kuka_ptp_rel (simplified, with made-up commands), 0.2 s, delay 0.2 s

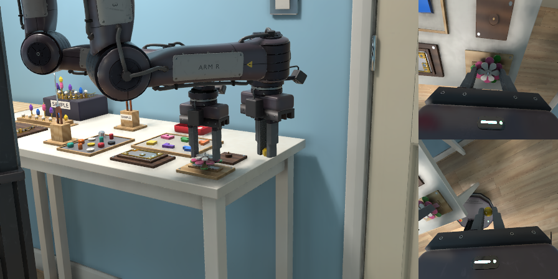R joints 0 -7 7 94 -67 -97 -128, 414 -161 95, 0 0 -100, 14 -99 0, 18. L joints -3 -1 -35 89 29 -86 33, 378 37 45, 0 0 -100, 45 -89 0, 51. Torso joints 897. Base. Camera -215 -1021 410, 48 84 -26, 86 -50 -3

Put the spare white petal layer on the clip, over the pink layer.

R: PTP_REL {A1 -0.04, A2 -0.03, A3 0.01, A4 0.07, A5 -0.01, A6 -0.03, A7 -0.01}
R: GRIP(0.0)
L: PTP_REL {A1 -0.03, A2 0.03, A3 -0.03, A4 0.06, A5 0.02, A6 -0.01, A7 0.01}
L: GRIP(64.0)
